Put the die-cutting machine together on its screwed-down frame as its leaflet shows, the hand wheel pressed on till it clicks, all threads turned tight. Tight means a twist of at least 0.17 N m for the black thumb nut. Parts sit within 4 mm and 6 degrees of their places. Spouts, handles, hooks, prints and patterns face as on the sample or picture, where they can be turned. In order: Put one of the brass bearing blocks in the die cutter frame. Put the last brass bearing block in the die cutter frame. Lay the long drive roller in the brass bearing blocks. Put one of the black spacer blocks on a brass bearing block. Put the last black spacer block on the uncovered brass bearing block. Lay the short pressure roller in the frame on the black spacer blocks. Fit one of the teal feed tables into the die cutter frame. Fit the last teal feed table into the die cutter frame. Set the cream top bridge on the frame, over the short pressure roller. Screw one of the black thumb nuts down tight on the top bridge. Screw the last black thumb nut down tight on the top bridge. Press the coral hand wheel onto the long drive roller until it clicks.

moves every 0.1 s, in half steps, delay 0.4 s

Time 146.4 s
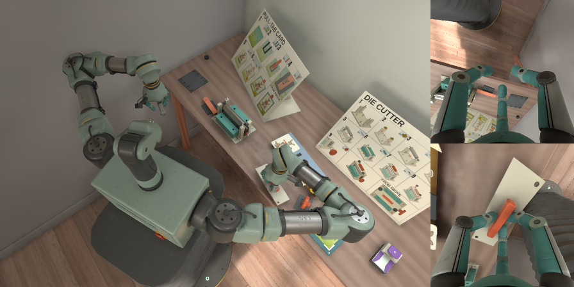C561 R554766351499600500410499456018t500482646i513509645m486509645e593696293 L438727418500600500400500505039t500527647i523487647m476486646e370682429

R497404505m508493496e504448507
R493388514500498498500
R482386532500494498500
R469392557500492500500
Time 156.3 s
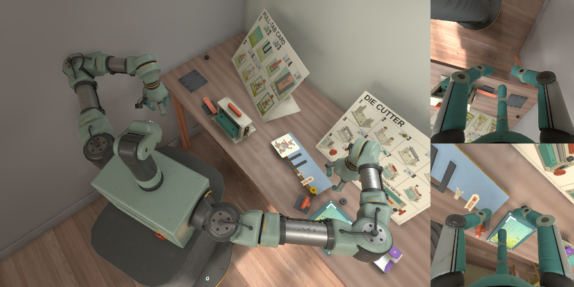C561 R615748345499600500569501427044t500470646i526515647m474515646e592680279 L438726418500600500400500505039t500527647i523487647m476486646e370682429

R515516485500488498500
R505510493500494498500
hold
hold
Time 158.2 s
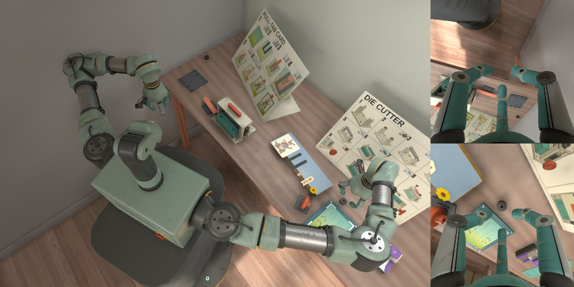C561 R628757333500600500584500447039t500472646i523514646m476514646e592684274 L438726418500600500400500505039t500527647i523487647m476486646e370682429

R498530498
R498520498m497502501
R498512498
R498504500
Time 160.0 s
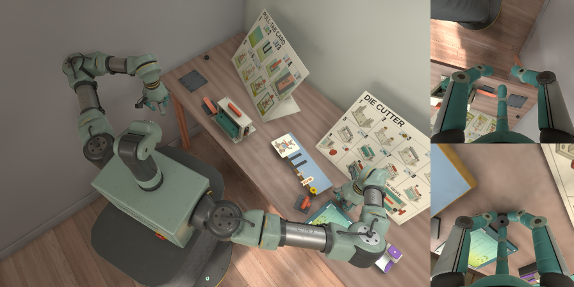C561 R627772334500600500584500446022t500481646i516509646m483510646e592689277 L438726418500600500400500505039t500527647i523487647m476486646e370682429

R492426502500496500500
R480440512500490500500
R459452529500480500500
R434460550500468500500
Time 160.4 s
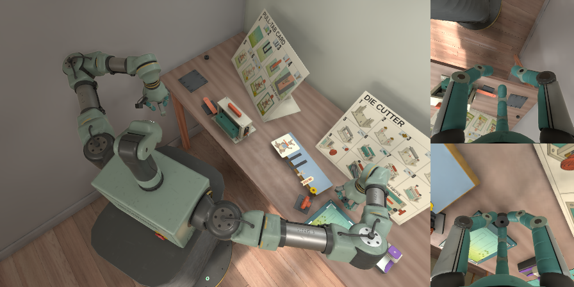C561 R628766333500600500584500446021t500482646i516509646m484509646e592686276 L438726418500600500400500505039t500527647i523487647m476486646e370682429

R413464564500458500500
R401466575500452500500
R395468576500450500500
R393470576500450500500m510492494e504470562
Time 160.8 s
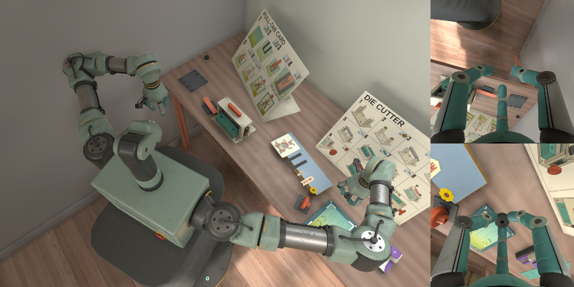C561 R625756335500600500587500451021t500482646i516509646m484509646e592683274 L438726417500600500400500505039t500527647i523487647m476486646e370682429

R393470576500450502500e503470569
R395470576500450502500
R395470576500450502500
R395474576500450500500t500510496i491493495m512493494
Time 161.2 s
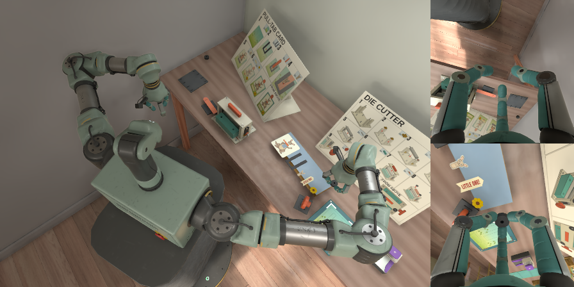C561 R610751347501600500597499474021t500482646i516509646m484509646e592681279 L438727418500600500400500505039t500527647i523487647m476486646e370682429

R395474576500450500500
R393474578500450500500
R393474578500450502500
R393476578500450502500
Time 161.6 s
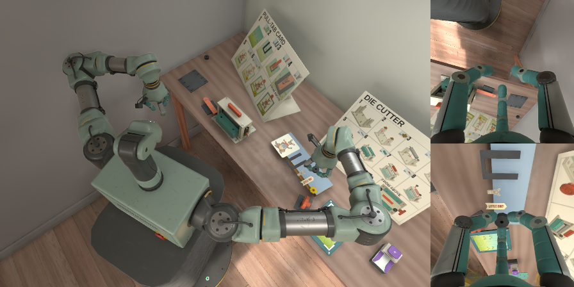C561 R593746360500600500600500503021t500481646i515510645m483509646e593676290 L438726418500600500400500505039t500527647i523487647m476486646e370682429

R395478576500450502500
R395478576500450500500
R395478576500450500500
R395480576500450500500
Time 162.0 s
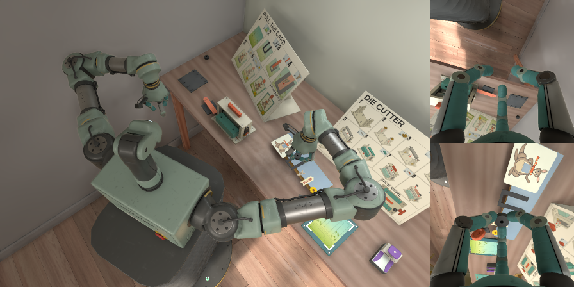C561 R576743373500600499595500531021t500481646i516509645m483509646e591671305 L438727418500600500400500505039t500527647i523487647m476486646e370682429

R393480576500450502500
R395484576502450502500
R395486576502450502500
R400490573502452500500
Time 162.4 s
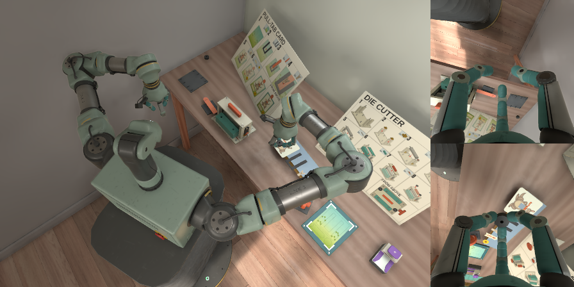C561 R559739386500600499582500557021t500481646i516509645m483509646e586668322 L438727418500600500400500505039t500527647i523487647m476486646e370682429

R407494567500456500500
R423498554500464500500
R441502540500472502500
R462506526502482502500
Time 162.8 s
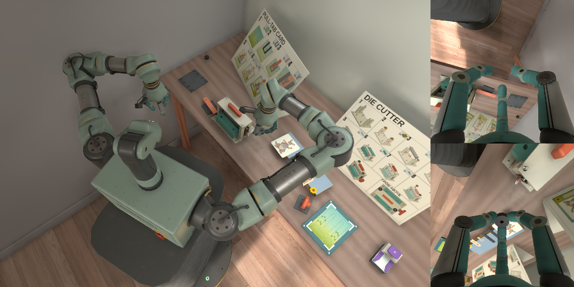C561 R541737399500600499563500578021t500481646i516509645m483509646e577665339 L438727418500600500400500505039t500527647i523487647m476486646e370682429

R480508514502488502500
R493506504
Ri491492495m511492494
hold
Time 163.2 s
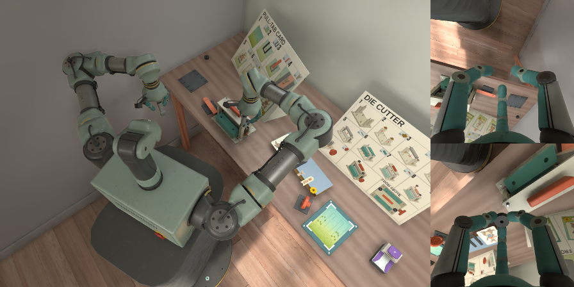C561 R527737410500600499542501591021t500481646i516509645m483509646e566665354 L438727418500600500400500505039t500527647i523487647m476486646e370682429

hold
R500498498
hold
R500498498500498500500
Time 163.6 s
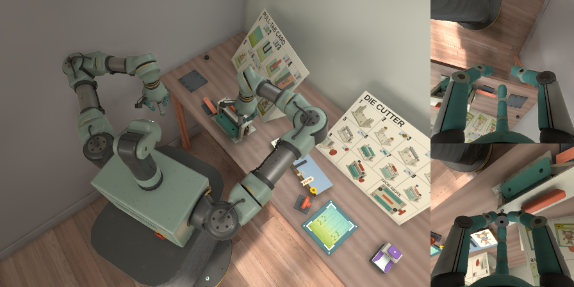C561 R525738411500600500539500592021t500481646i516509645m483509646e565665355 L438727418500600500400500505039t500527647i523487647m476486646e370682429

R502500498500492500500
R501500496500486500500
R502500498500484500500
R499500496500482500500
R500500498500482500500
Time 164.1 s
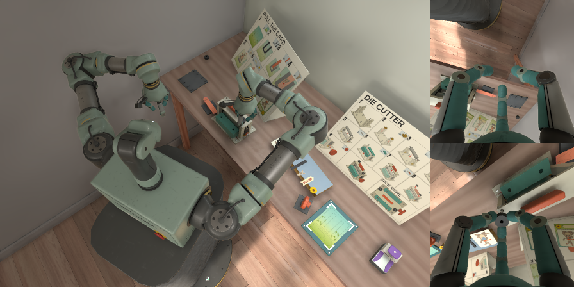C561 R525738411500600500539500592021t500481646i516508645m484509646e565665355 L438727418500600500400500505039t500527647i523487647m476486646e370682429

R500502498500482500500
R500502498500482500500
R502502498500482500500
R501502496500480500500i491494495m510491494
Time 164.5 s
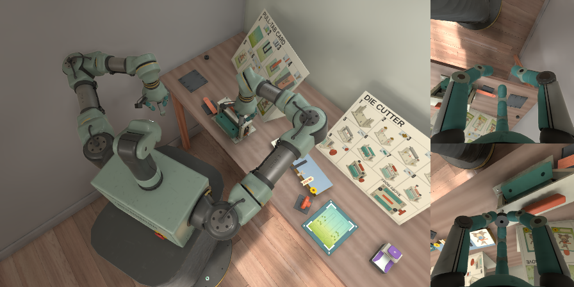C561 R525738411500600500531500595021t500481646i516508645m484509646e565665355 L438727418500600500400500505039t500527647i523487647m476486646e370682429

R501502496500480500500
R499504496500482500500
R500508498502484500500
R500512498502488500500
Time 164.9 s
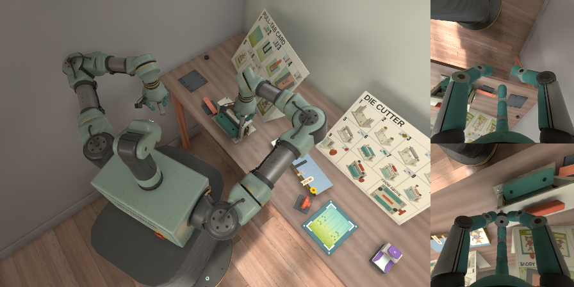C561 R525739411500600499521501598021t500481646i516508645m484509646e565665355 L438727418500600500400500505039t500527647i523487647m476486646e370682429

R502518498500490500500
R501520496
R501520496500498500500
R502516498
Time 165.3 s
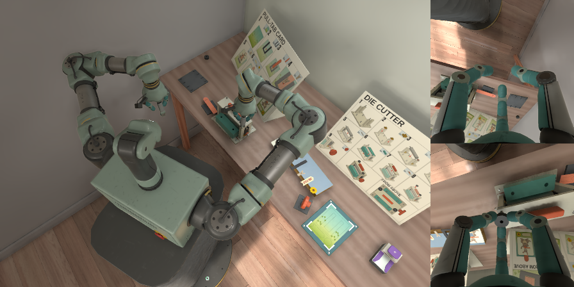C561 R525740411500600500510500599021t500481646i516509645m483508646e565666355 L438727418500600500400500505039t500527647i523487647m476486646e370682429

R501514496
R502514498
Ri492493496m510493495
hold
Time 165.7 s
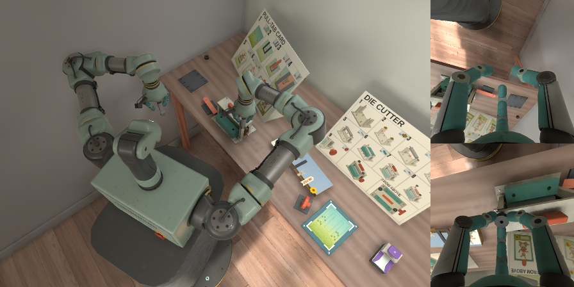C561 R525743411500600500506500600021t500481646i516509645m483508645e565667356 L438727418500600500400500505039t500527647i523487647m476486646e370682429

hold
R501506496
R503500495
R503498495
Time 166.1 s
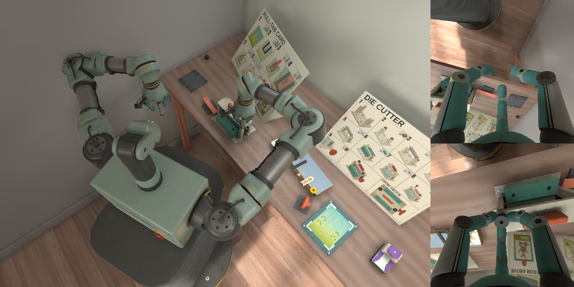C561 R525744411500600500506500600021t500481646i516509645m483508645e565668356 L438727418500600500400500505039t500527647i523487647m476486646e370682429

R503496495
R501496496
R501496496
Rt500512495
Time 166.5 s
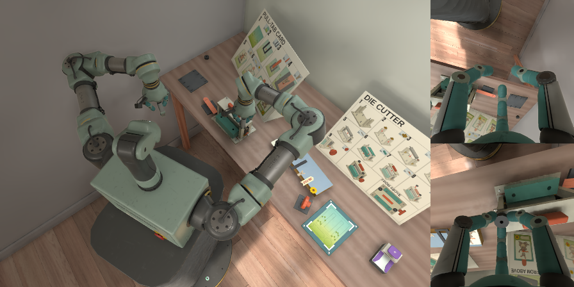C561 R525743411500600500506500600021t500481646i516508645m484508645e565668356 L438727418500600500400500505039t500527647i523487647m476486646e370682429

hold
hold
hold
hold
R503498495
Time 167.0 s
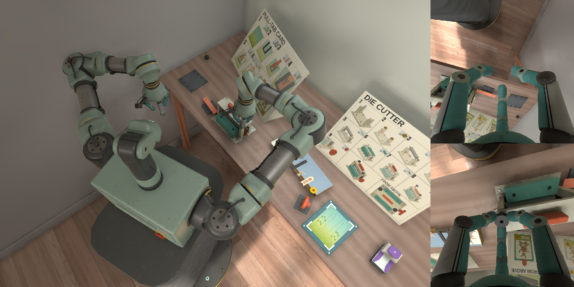C561 R525743411500600500506500600021t500481646i516508645m483508645e565667356 L438727418500600500400500505039t500527647i523487647m476486646e370682429

hold
hold
hold
hold
hold
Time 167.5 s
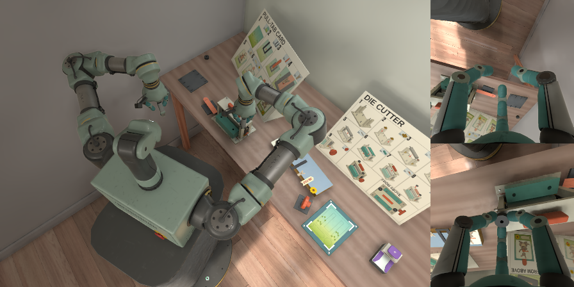C561 R525743411500600500506500600021t500481646i516509645m484508645e565667356 L438727418500600500400500505039t500527647i523487647m476486646e370682429

hold
R499500496
R499502496
R499506496
R502508498
R502510498
R502508498
R500506498
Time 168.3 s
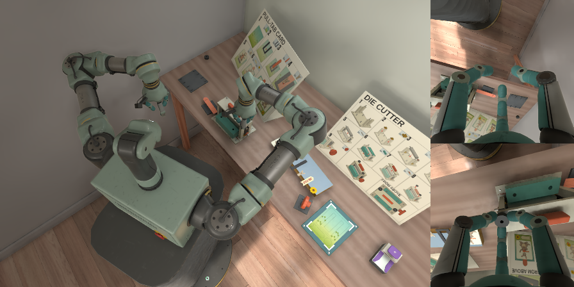C561 R525743411500600500506500600021t500481646i516509645m484508645e565667355 L438727418500600500400500505039t500527647i523487647m476486646e370682429

hold
R501500496
hold
hold
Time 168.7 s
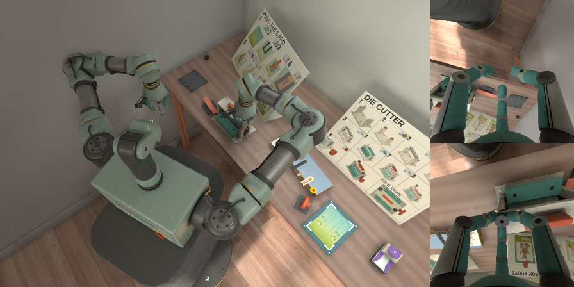C561 R525745411500600500506500600021t500482646i516509646m484509645e565669356 L438727418500600500400500505039t500527647i523487647m476486646e370682429

R501500496500546500500t500514493i488490493m512490493
R501500496500592500500i487490493m513490493
R499500496500632500500m513489493
R499500496500644500500
R499500496500648500500
R499500496500648500500
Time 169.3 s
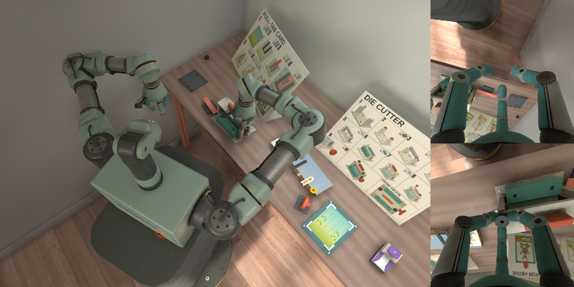C561 R525745411500600500511500599021t500482646i517509646m484509645e565669356 L438727418500600500400500505039t500527647i523487647m476486646e370682429

R499500496500648500500
R500500498500648500500
R500500498500648500500
R500500498500648500500
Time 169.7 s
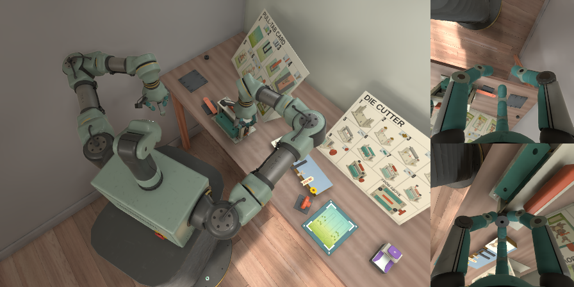C561 R525745411500600500583500556021t500482646i516509646m484509646e566672356 L438727418500600500400500505039t500527647i523487647m476486646e370682429

R502500498500648500500
R502500498500648498500
R502500498500648498500e504538501
R500500498502650498500
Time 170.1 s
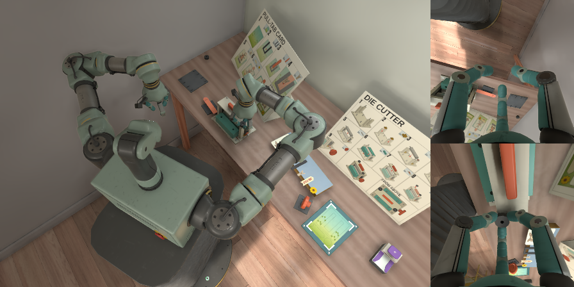C561 R525745411500600500599500487021t500482646i516509646m484509646e567674356 L438727418500600500400500505039t500527647i523487647m476486646e370682429

R502500498502650500500
R502500498502648500500
R502500498500648500500
R502500498500648500500
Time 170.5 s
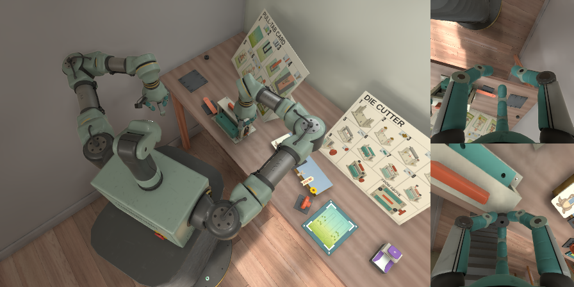C561 R525745411500600499557499418021t500482646i516509646m484509646e568678356 L438727418500600500400500505039t500527647i523487647m476486646e370682429

R502500498500648500500
R502500498500648500500
R502500498500648500500
R502500498500648500500
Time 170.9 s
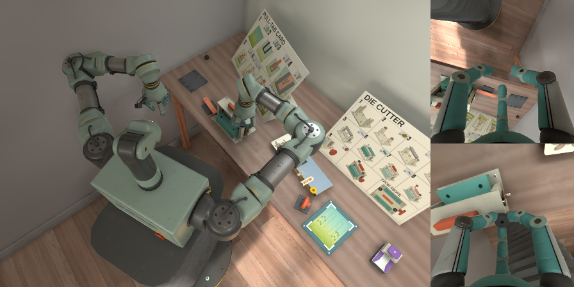C561 R525745411500600500476500403021t500482646i516509646m484509646e568684355 L438727418500600500400500505039t500527647i523487647m476486646e370682429

R502500498500648500500
R502500498500648500500
R501500496500648498500
R501500496500646498500i486491492m512488492e491546504
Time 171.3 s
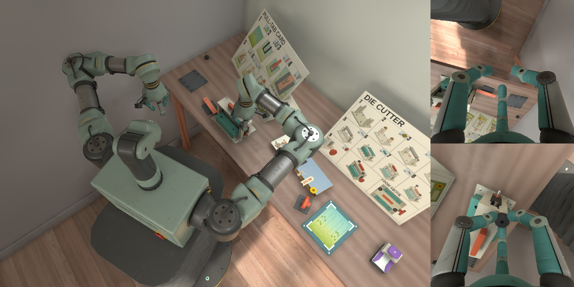C561 R525746411500600500412500453021t500482646i516509646m484509646e569689356 L438727418500600500400500505039t500527647i523487647m476486646e370682429

R501502496500646500500
R501502496500640500500
R501500496500602500500
hold
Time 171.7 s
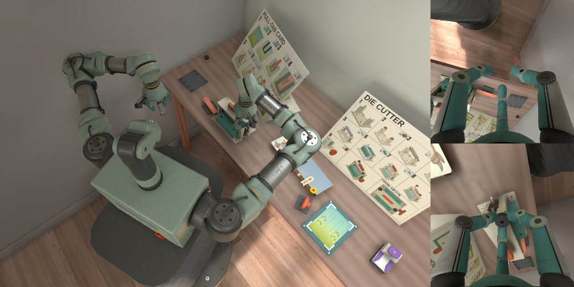C561 R525746411500600500406500534021t500482646i517509646m484509646e568695356 L438727418500600500400500505039t500527647i523487647m476486646e370682429

R501500496500520500500
hold
hold
hold
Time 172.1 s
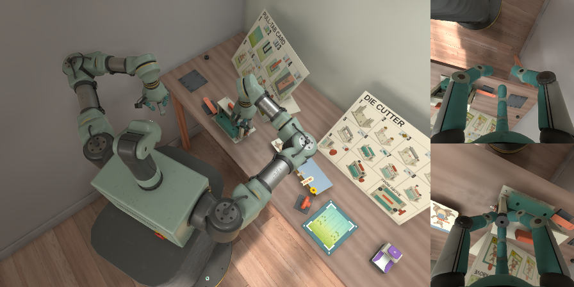C561 R525746411500600500456500590021t500482646i516509645m484509646e567702356 L438727418500600500400500505039t500527647i523487647m476486646e370682429

Rt500507497i493495497m507494497
R501498496t500499500i499500500m501500500
R501490496t500498500i501501500m499501500
R502484498500492500500t500497500i502501500m498501500
R502484498500452500500t500497500i503501500m497501500
R500488498500408500500t500497500i503501500m497501500
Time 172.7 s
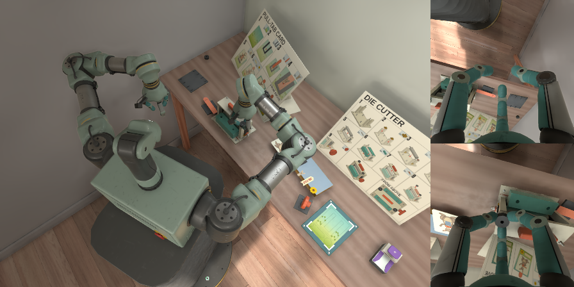C561 R525746411500600500465500594021t500482646i516509646m483509646e566702356 L438727418500600500400500505039t500527647i523487647m476486646e370682429

R499494496500372500500
R499496496500358500500t500498500i502501500m498501500
R502496498500354500500t500498500i502501500m498501500
R502496498500354500500
